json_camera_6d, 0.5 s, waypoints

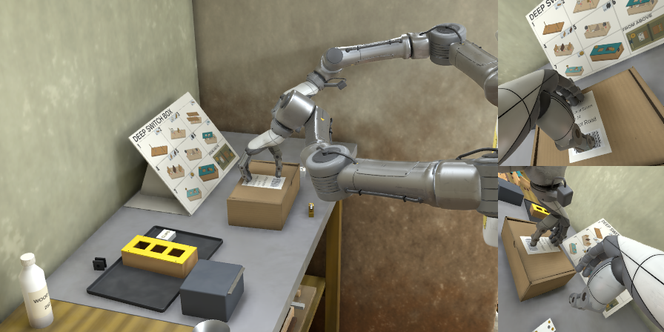R 127 -117 1943, -18 94 30, -89 -3 -45, 40, tips 14 23 134, 25 79 135, 7 78 135, -12 79 131. L 42 21 1829, 10 88 45, 99 -6 -10, 67, tips 12 -10 134, 25 -95 135, 6 -91 135, -11 -93 131. Base. Camera 1803, -4 -90 -43
{"right": {"position": [0.127, -0.117, 1.943], "rotation": [0.411, 0.343, -0.844, -0.894, -0.028, -0.447], "gripper": 0.040, "thumb": [0.014, 0.023, 0.134], "index": [0.025, 0.079, 0.135], "middle": [0.007, 0.078, 0.135], "ring": [-0.012, 0.079, 0.131]}, "left": {"position": [0.042, 0.021, 1.829], "rotation": [0.058, -0.462, 0.885, 0.993, -0.064, -0.098], "gripper": 0.067, "thumb": [0.012, -0.010, 0.134], "index": [0.025, -0.095, 0.135], "middle": [0.006, -0.091, 0.135], "ring": [-0.011, -0.093, 0.131]}, "base": [0.000, 0.000, 0.000]}

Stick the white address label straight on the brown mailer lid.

{"right": {"position": [0.136, -0.129, 1.941], "rotation": [0.411, 0.343, -0.844, -0.894, -0.027, -0.447], "gripper": 0.071, "thumb": [0.011, 0.006, 0.134], "index": [0.025, 0.095, 0.135], "middle": [0.007, 0.096, 0.135], "ring": [-0.012, 0.096, 0.131]}, "left": {"position": [0.040, -0.010, 1.789], "rotation": [0.059, -0.462, 0.885, 0.992, -0.071, -0.103], "gripper": 0.099, "thumb": [0.009, 0.007, 0.134], "index": [0.025, -0.109, 0.136], "middle": [0.007, -0.112, 0.135], "ring": [-0.011, -0.109, 0.131]}, "base": [0.000, 0.000, 0.000]}
